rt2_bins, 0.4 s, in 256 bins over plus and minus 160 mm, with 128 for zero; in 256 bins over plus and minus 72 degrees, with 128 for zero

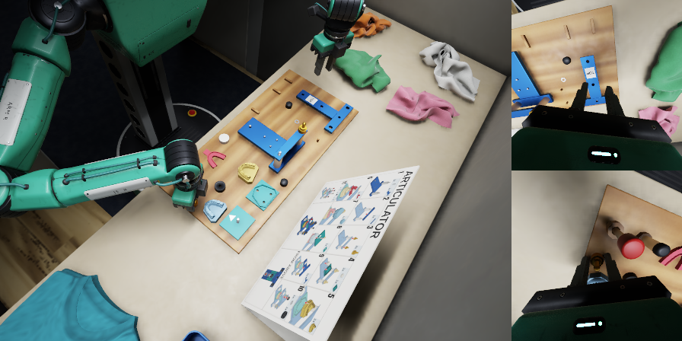R 499 -295 826, 1 -1 -100, -49 87 -1, 31. L 534 253 951, 0 1 -100, 35 94 1, 33. Base. Camera 805 -487 1612, -26 42 -87, 77 63 7

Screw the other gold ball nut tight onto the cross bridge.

0 128 128 131 128 128 128 252 128 128 128 128 128 128 178 128 128 128
